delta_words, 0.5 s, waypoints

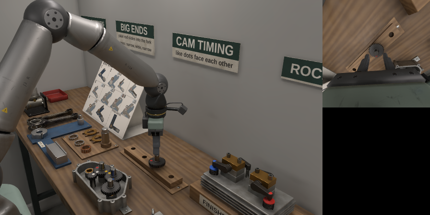R -19 493 854, 0 100 0, -4 0 -100, 40. Camera 597, 0 38 93, 100 1 0

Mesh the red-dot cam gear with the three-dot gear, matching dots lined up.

R right 1 down 36 near 1
